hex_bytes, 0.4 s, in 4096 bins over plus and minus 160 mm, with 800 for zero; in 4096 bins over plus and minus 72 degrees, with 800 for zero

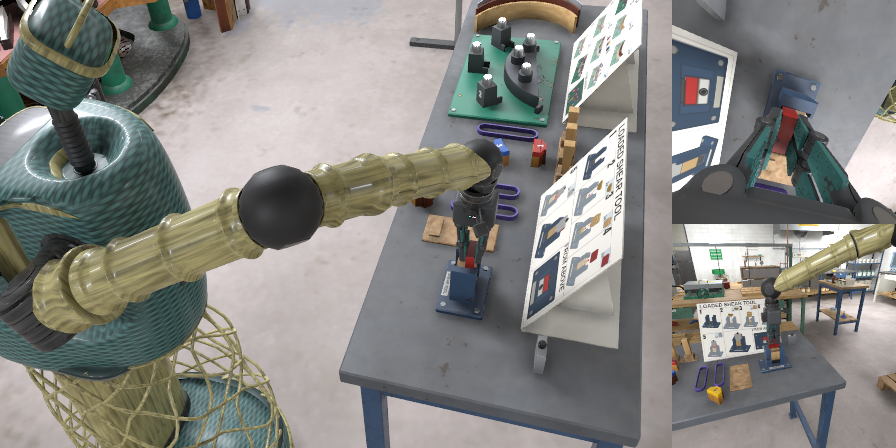R 192 1090 1008, 0 100 0, -96 0 29, 18. Camera 1230, -6 70 71, 100 8 0

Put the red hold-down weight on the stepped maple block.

7FA7EB86B800800800FD8
